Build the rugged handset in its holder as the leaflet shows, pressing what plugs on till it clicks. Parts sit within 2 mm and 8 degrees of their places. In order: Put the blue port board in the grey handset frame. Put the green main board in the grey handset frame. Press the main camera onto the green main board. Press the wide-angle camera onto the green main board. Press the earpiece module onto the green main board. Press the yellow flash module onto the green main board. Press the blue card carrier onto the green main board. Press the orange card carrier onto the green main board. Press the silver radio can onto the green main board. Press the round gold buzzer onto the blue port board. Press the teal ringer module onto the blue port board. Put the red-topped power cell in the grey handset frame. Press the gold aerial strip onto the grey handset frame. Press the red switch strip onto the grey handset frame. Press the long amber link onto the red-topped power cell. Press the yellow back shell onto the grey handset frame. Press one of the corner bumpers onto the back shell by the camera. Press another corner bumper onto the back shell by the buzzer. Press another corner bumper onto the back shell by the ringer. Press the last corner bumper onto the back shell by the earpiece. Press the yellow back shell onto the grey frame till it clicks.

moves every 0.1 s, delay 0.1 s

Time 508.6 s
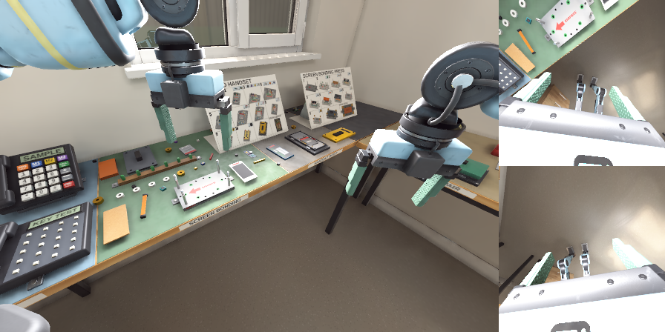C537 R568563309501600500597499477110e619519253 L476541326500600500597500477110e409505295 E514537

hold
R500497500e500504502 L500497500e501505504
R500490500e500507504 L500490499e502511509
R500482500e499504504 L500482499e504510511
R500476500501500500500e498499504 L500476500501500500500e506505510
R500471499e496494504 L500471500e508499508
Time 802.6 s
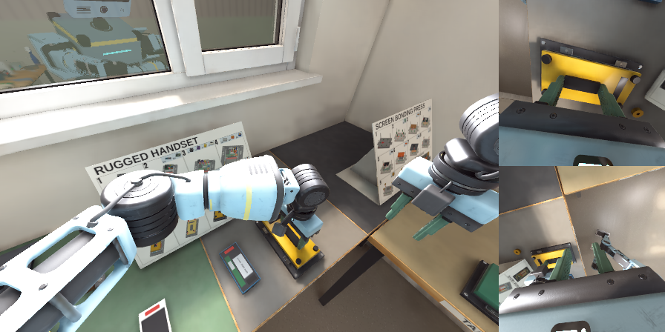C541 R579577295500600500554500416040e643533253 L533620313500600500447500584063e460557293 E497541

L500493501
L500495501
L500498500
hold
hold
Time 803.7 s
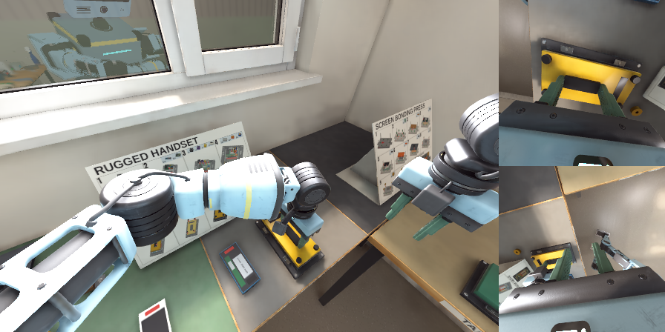C541 R579577295500600500554500416040e643533253 L533620314500600500447500584063e459557293 E497541

L500504500
L500505499
L500506500
L500510500
L500515500
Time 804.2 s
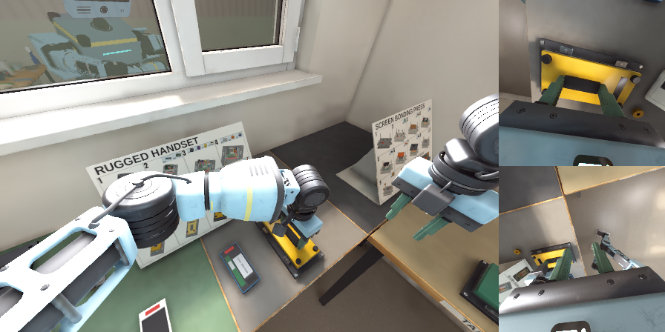C541 R579577296500600500554500416040e643533253 L533621314500600500447500584063e460558293 E497541

L500516500
hold
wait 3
L500509500
L500504500
L500501500
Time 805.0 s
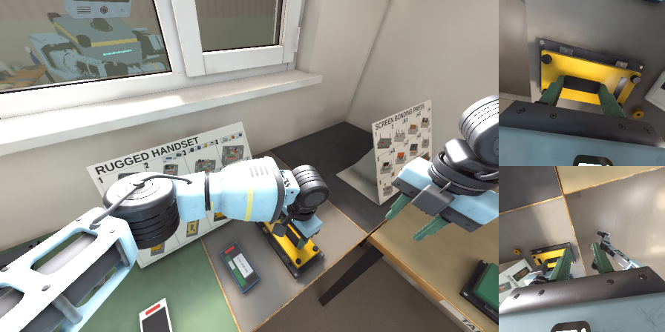C541 R579578296500600500554500416040e643533253 L533621314500600500447500584063e460558293 E497541

L501499500
hold
L501498500
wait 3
L501499500
L501500500499500500510
L501500500499500500505
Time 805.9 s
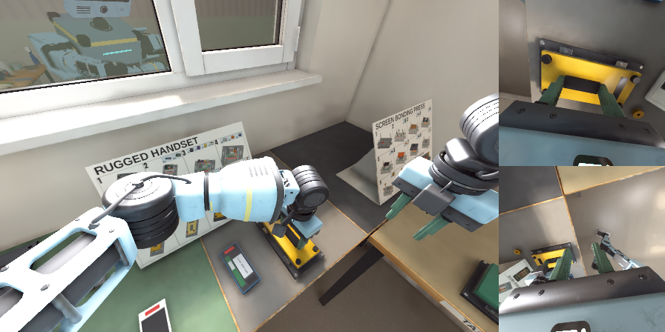C541 R579577296500600500554500416040e643533253 L533621314500600500447500584063e460558292 E497541

hold
L499501500500500500500
L499499500
L499493500
L499485500e497489503
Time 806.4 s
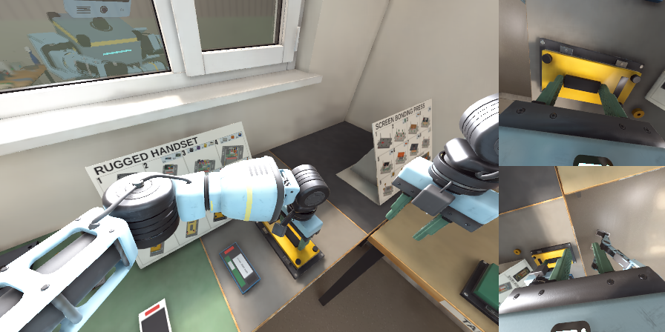C541 R579577295500600500554500416040e643533253 L533621314500600500447500585068e460558292 E497541

L496478499e493485504
L491473498500497500500e489484505
L481472497500484500500
L470476496500470500500
L464481495499461500500
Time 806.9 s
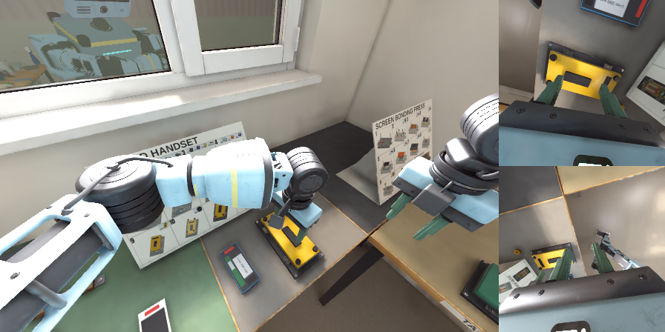C541 R579577295500600500554500416040e643532253 L527608312500600500434500575068e454551295 E497541

L461483494499458500500
L460486493499458500500e461493501
L461486493499457500500e459492498
L460487493499457501500e461494496
L460486494499457501500e461494494
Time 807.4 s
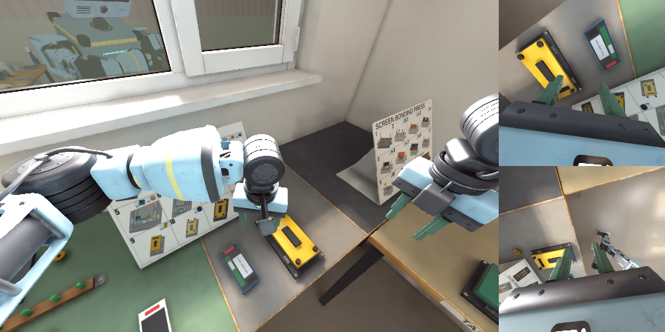C541 R579577296500600500554500416040e643533253 L506599309501600500400501506068e432547296 E497541

L461487494499457500500e463494493
L461486494500457500500
L460487493499457501500
L461486494499458501500
L461487494499458500500
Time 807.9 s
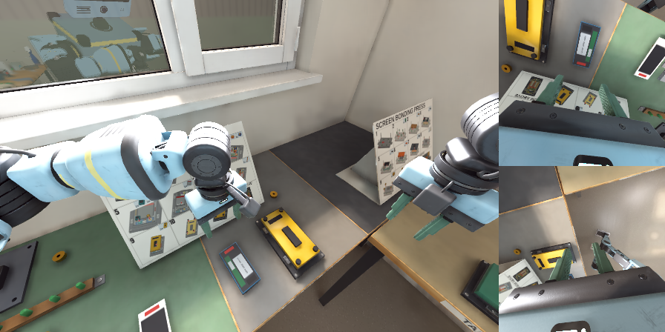C541 R579577295500600500554500416040e643532253 L484591305500600500426500433068e411544291 E497541

L460486494499457500500e465491482
L460486494499457500500e464489479
L461487493500458501500
L461487493500458501500
L462487494499460500500
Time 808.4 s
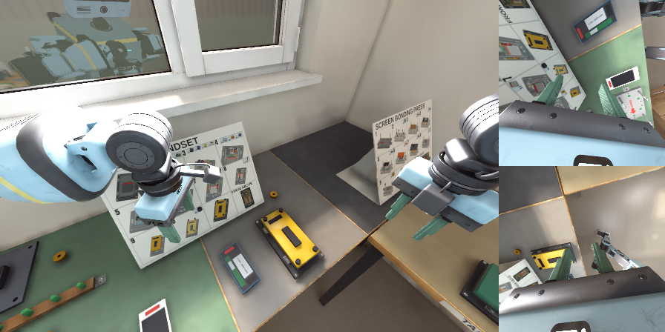C541 R579578296500600500554500416040e643533253 L463584301500600501496501400068e392540280 E497541

L464487495499468500500
L467489495499477500500
L472491495500488500500
L479493496
L489496498
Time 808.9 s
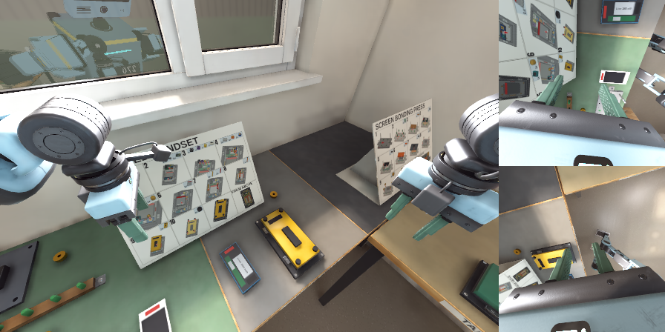C541 R579578296500600500554500416040e643533253 L446578298501600500540500408068e378538267 E497541

hold
L500500501
hold
L500500500
B500496496
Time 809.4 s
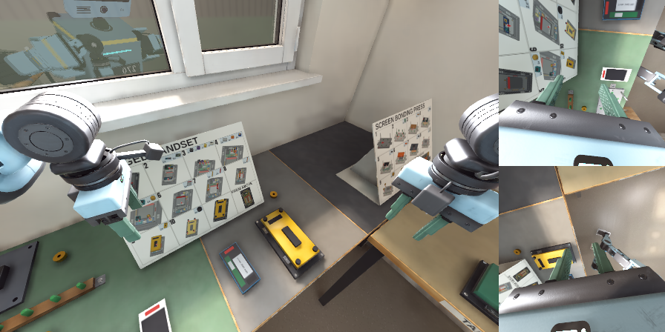C541 R579578296500600500554500416040e643533253 L444578298501600500539500408068e376538265 E497541

B499491489
B499484482
B499478475
B498473469
B497470464
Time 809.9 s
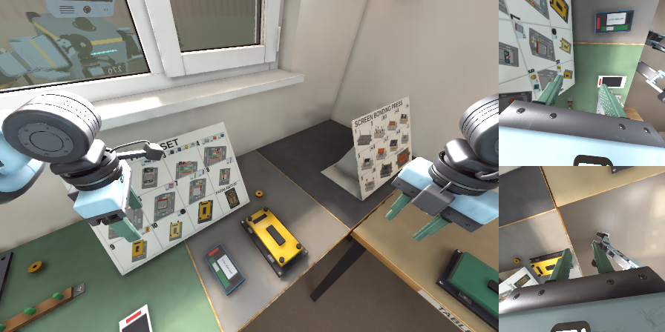C541 R579577295500600500553500415040e641533255 L444578298501600500539500408068e374538263 E497541

B497468461
B497466459
B497465459
B497466460
B497469462
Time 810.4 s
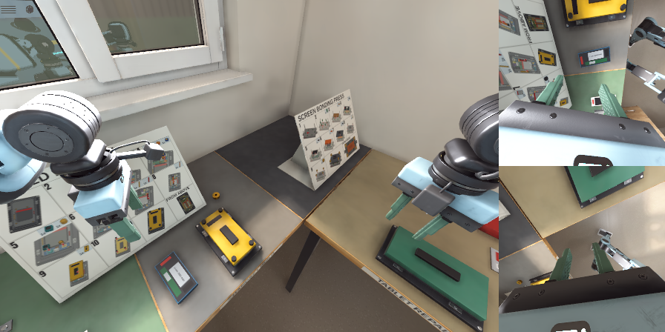C541 R579578295500600500554500416040e640533255 L444578298500600500539500408068e373538263 E497541

B498472466
B498476472
B499482479
B499488485
B500494493
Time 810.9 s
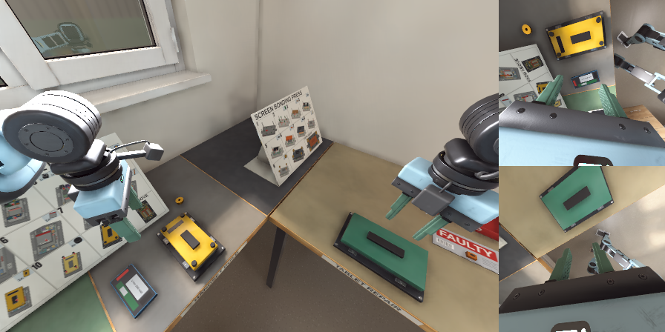C541 R579578296500600500554500416040e641533254 L444578298500600500539500408068e374538264 E497541

B504496495
B512493489
B524486478
B534478469
B543471461
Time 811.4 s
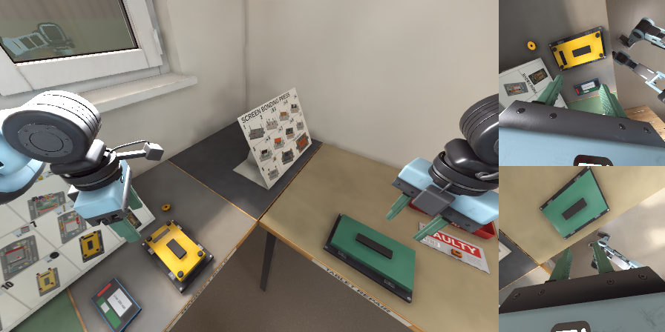C541 R579577296501600501553500415040e642533253 L444578298501600501539500408068e375538262 E497541

B548467455
B552465452
B552464452
B550466453
B545469457
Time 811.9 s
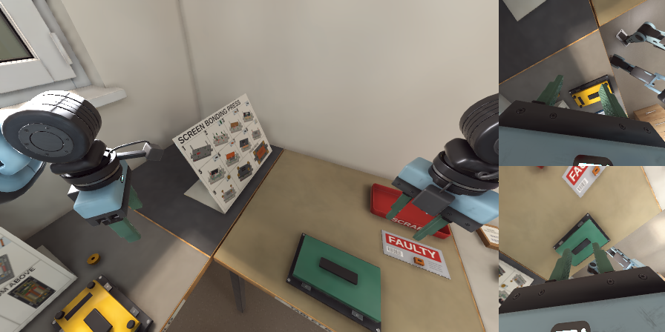C541 R579577295500600500553500416040e640533252 L444578298501600500539500408068e373538259 E497541

B538474464
B530480472
B519488482
B508495492
hold
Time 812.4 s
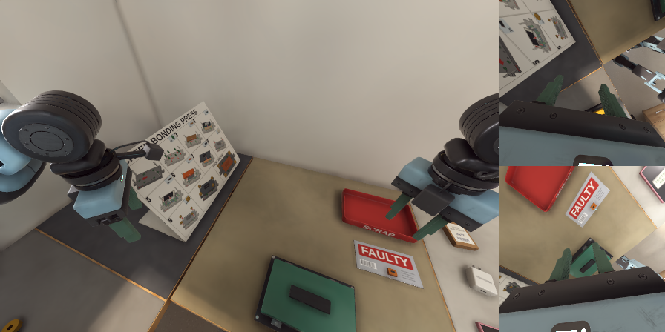C541 R579578295500600500554500416040e642532252 L444578298500600500539500408068e375538263 E497541

L498499497
Le500495499
hold
hold
hold
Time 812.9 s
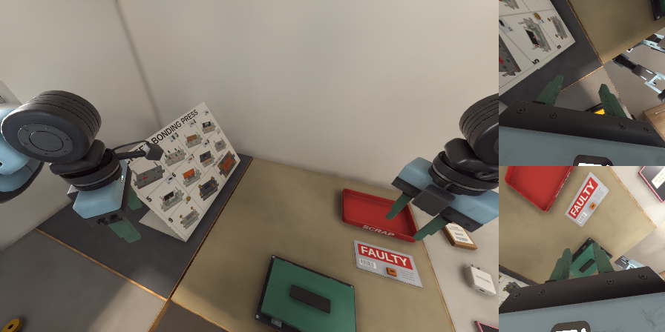C541 R579578295500600500554500416040e642533253 L444578298500600500539500408068e375537264 E497541

hold
L500486500
L500470502501498499500
L499454509503491494500
L497447519506482487500
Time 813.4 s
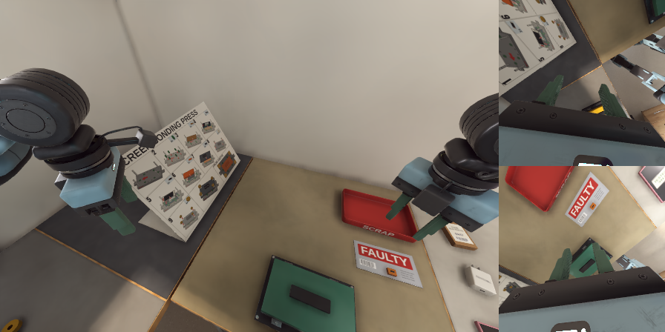C541 R579577295500600500554500416040e643533253 L444569299502600501541500409068e376534265 E497541

L491456537507477483500e493491489
L486472554506477482497e495498493
L483487564505477481497e498504498
L481495567504477480500
L480500567502478479500
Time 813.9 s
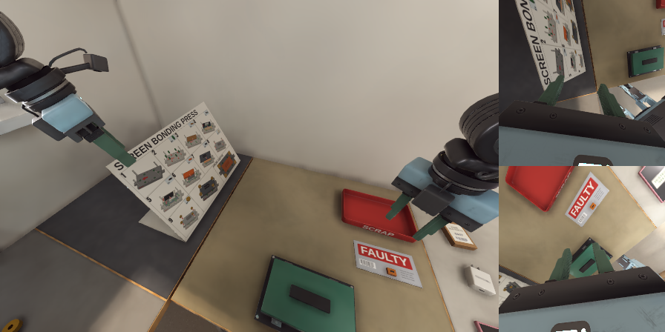C541 R579578296500600500554500416040e643533253 L437552324530594518573489433065e374531261 E497541

L480500567501479479500
L482501567501479478500
L485503565500481478500e516509520
L493509557499485482500
L501515546499489487500
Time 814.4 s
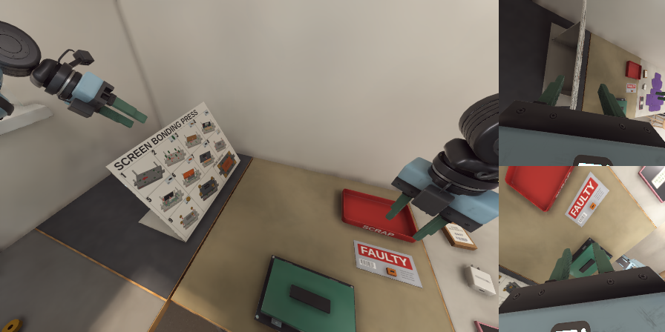C541 R579578296500600500554500416040e643533253 L428551358555576534582457463065e379537269 E497541

L508517531500494493500
L511517517500498498500
L508510506
hold
L500501500
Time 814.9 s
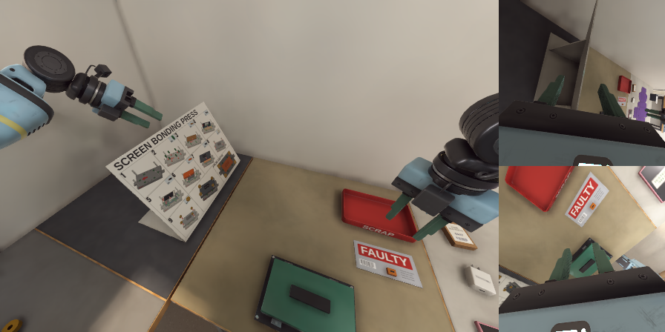C541 R579577296500600500554500416040e643533253 L431558370559571538580449469065e387541276 E497541

hold
hold
hold
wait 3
L500499499
hold
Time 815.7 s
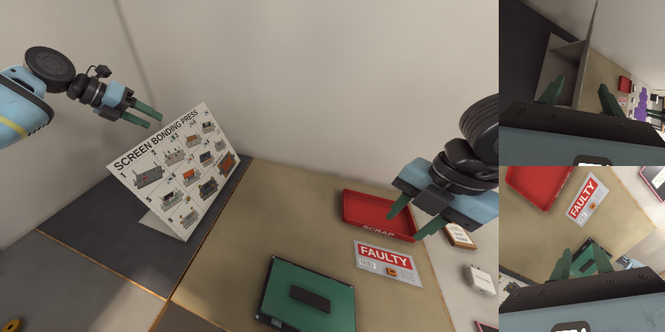C541 R579578296500600500554500416040e643533253 L431558370559571538581450469065e387541276 E497541

hold
L499500500
hold
L503504502500499500494
L509510505
L514515507500500500494
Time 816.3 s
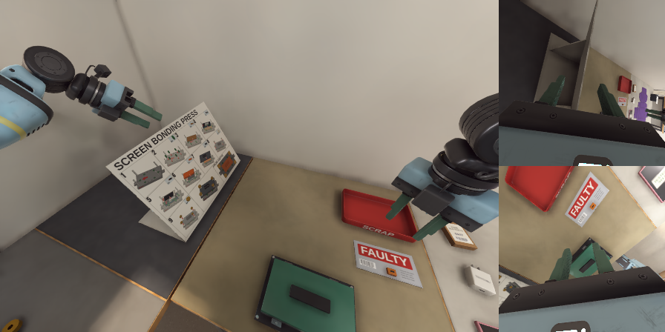C541 R579577296500600500554500416040e643533253 L431558370559571538581450469059e387541276 E497541

L516517509
L516519510500500500494
L516519510
L514517509500500500494
L511514507
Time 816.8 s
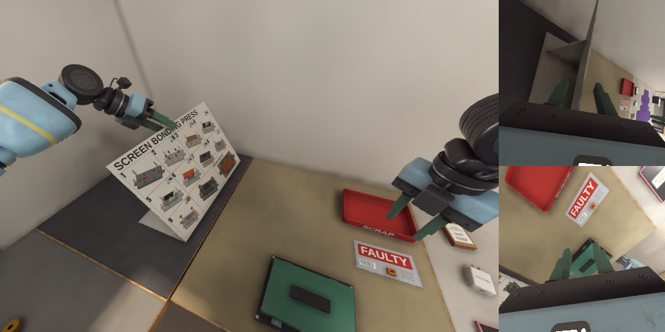C541 R579577296500600500554500416040e643533253 L439567375559571538581449469047e392545280 E497541

L507508504500500500494
L503504502e501497500
L500501500500500500494e499497499
L499499500
L500500500500500500494
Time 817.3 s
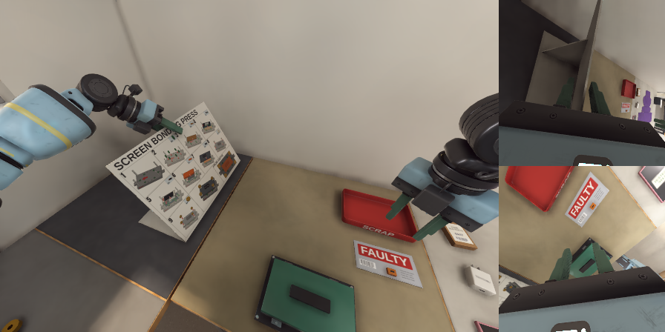C541 R579577296500600500554500416040e643533253 L443572377559571538581449469029e394546282 E497541

hold
L500500500500500500494
hold
L500499500500500500494
hold
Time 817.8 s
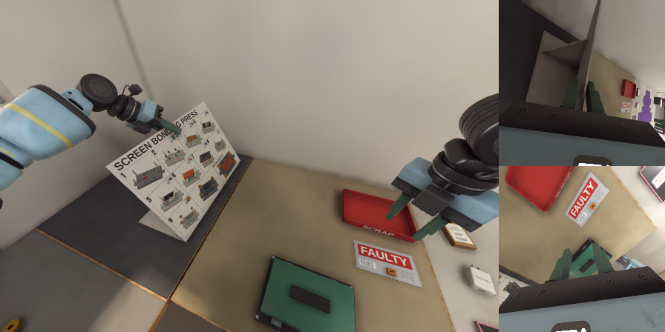C541 R579578296500600500554500416040e643533253 L443572377559571538581450469017e395546282 E497541

L500500500500500500497
hold
L500500500500500500497
hold
hold
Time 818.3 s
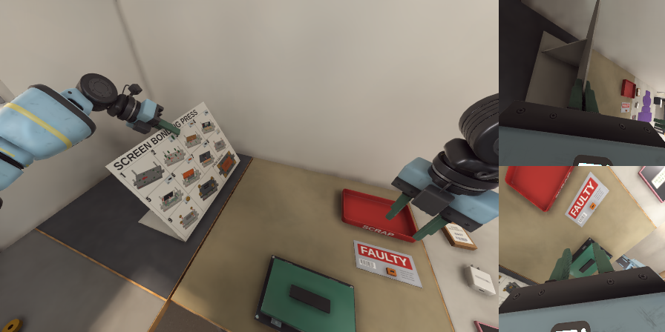C541 R579578296500600500554500416040e643533253 L443572377559571538581450469003e395546282 E497541

hold
hold
L500500500500500500504
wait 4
L500490500
L498480499
L490473493
L479477486
L469486481
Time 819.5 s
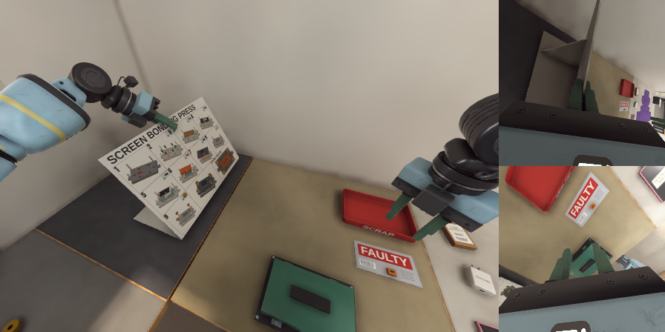C541 R579578296500600500554500416040e642533253 L441565376559572538581450469003e394543281 E497541

L464495478500501499500
L462500476e472502475
L462499476500501499500e474500475
L462498476
L463499476500501499500
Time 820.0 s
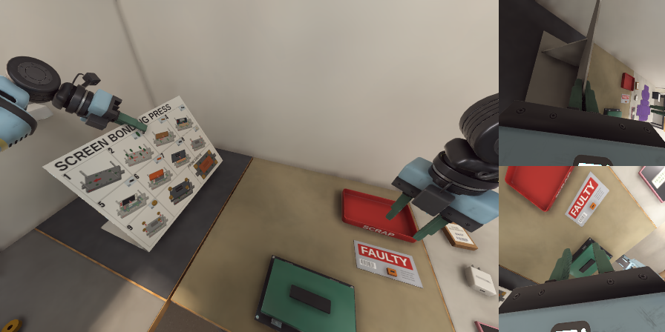C541 R579577295500600500554500416040e643533253 L422562364559571537580450468003e380543270 E497541

L463500476500501500500
L463500476500501500500
L462499476
L462500476499501499500
L463500477
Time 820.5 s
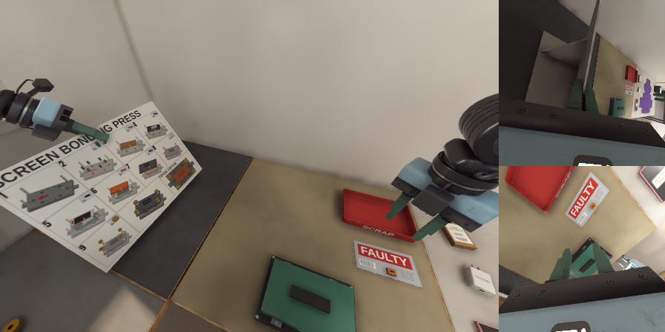C541 R579578296500600500554500416040e643533253 L402562351560571536580450466003e370545257 E497541

L466501479e489497480
L473507483500500500500
L481513487
L490517493
L496517497
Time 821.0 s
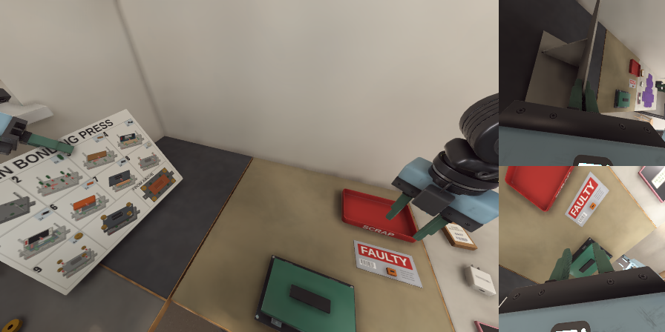C541 R579577296500600500554500416040e643533253 L386565340561571536579450466003e365545247 E497541

L499514499
L500510500
L500505500
hold
hold
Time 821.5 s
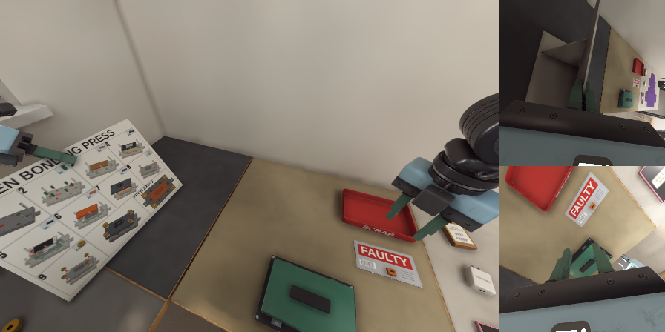C541 R579577296500600500554500416040e643533253 L385571340561571535579449466003e364547246 E497541

L500500500500500500532
hold
hold
hold
hold
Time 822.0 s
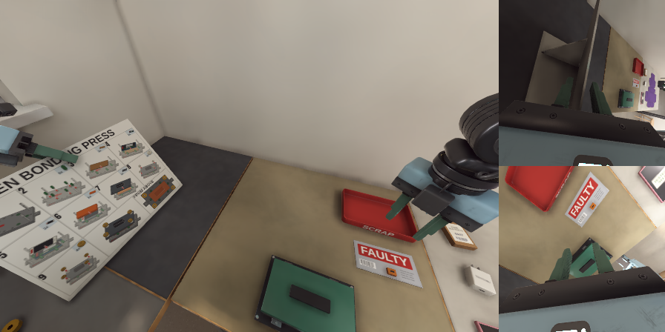C541 R579577296500600500554500416040e643533253 L385571340561571535579450466035e364547246 E497541

hold
L499499499500500500508
L494493496
L487485493500500500513
L482479490
L481478489
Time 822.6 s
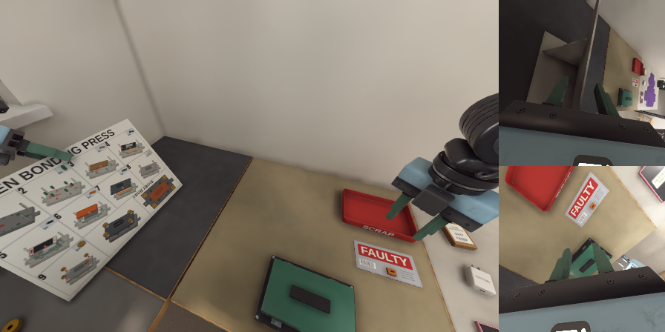C541 R579577295500600500554500416040e643533253 L382568338561571535579449466050e364546245 E497541

L481477489
L484478490
L498480493
L515483495
L527481495
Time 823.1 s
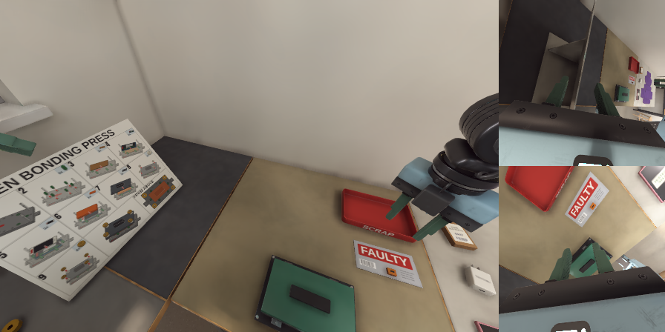C541 R579577296500600500554500416040e643533253 L375557333561571536579449466050e363542244 E497541

L528477492e497493493
L504472488e498490494
L477469484e499487497
L467472484e501489501
L472478488
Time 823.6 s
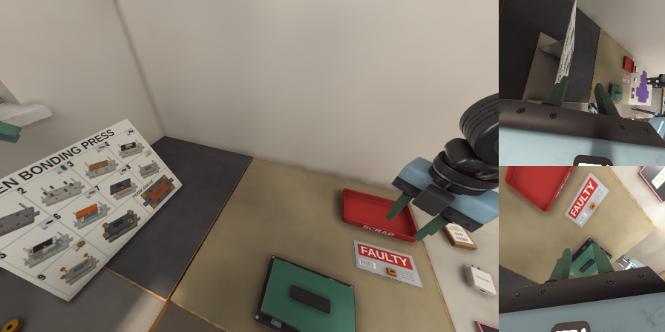C541 R579577295500600500554500416040e642533253 L379543327560571535579450466050e362538240 E497541

L480485492
L486489495
L492494497
hold
L500500500
